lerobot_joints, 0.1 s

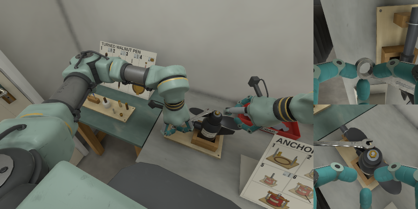R joints 101 46 -103 125 -121 55 -43, 487 -79 297, 35 50 -79, 48 -82 -31, 28, tips 0 -22 132, 19 10 133, -19 11 133. L joints 79 34 -82 128 -135 107 86, 395 84 220, 8 -15 -99, 88 47 0, 16, tips 0 20 133, 17 -10 132, -5 -7 125. Torso joints 475. Base. Head 25 48. Camera 98 33 689, 60 28 -75, 42 -91 0
{"right_j1.pos": 100.8, "right_j2.pos": 46.1, "right_j3.pos": -103.0, "right_j4.pos": 125.1, "right_j5.pos": -120.7, "right_j6.pos": 55.2, "right_j7.pos": -43.1, "right_grip.pos": 20, "right_thumb_x.pos": 0.0, "right_thumb_y.pos": -21.9, "right_thumb_z.pos": 132.4, "right_index_x.pos": 19.3, "right_index_y.pos": 10.5, "right_index_z.pos": 132.6, "right_middle_x.pos": -19.2, "right_middle_y.pos": 11.1, "right_middle_z.pos": 132.8, "left_j1.pos": 79.4, "left_j2.pos": 34.1, "left_j3.pos": -82.3, "left_j4.pos": 127.9, "left_j5.pos": -135.3, "left_j6.pos": 107.2, "left_j7.pos": 86.2, "left_grip.pos": 11, "left_thumb_x.pos": 0.0, "left_thumb_y.pos": 20.0, "left_thumb_z.pos": 132.9, "left_index_x.pos": 16.9, "left_index_y.pos": -9.9, "left_index_z.pos": 132.1, "left_middle_x.pos": -4.6, "left_middle_y.pos": -6.6, "left_middle_z.pos": 125.0, "t1.pos": 475.0, "forward.pos": 0.0, "left.pos": 0.0, "turn_left.pos": 0.0, "pan.pos": 25.0, "tilt.pos": 48.0}

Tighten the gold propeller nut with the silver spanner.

{"right_j1.pos": 100.8, "right_j2.pos": 46.1, "right_j3.pos": -103.0, "right_j4.pos": 125.1, "right_j5.pos": -120.6, "right_j6.pos": 55.2, "right_j7.pos": -43.2, "right_grip.pos": 20, "right_thumb_x.pos": 0.0, "right_thumb_y.pos": -21.8, "right_thumb_z.pos": 132.5, "right_index_x.pos": 19.4, "right_index_y.pos": 10.6, "right_index_z.pos": 132.5, "right_middle_x.pos": -19.0, "right_middle_y.pos": 11.6, "right_middle_z.pos": 132.7, "left_j1.pos": 79.5, "left_j2.pos": 33.3, "left_j3.pos": -82.4, "left_j4.pos": 126.3, "left_j5.pos": -135.2, "left_j6.pos": 107.0, "left_j7.pos": 85.5, "left_grip.pos": 1, "left_thumb_x.pos": -1.0, "left_thumb_y.pos": 4.0, "left_thumb_z.pos": 119.5, "left_index_x.pos": 3.5, "left_index_y.pos": 5.0, "left_index_z.pos": 121.8, "left_middle_x.pos": 2.1, "left_middle_y.pos": -3.6, "left_middle_z.pos": 121.1, "t1.pos": 475.0, "forward.pos": 0.2, "left.pos": -0.2, "turn_left.pos": 0.0, "pan.pos": 24.9, "tilt.pos": 48.0}
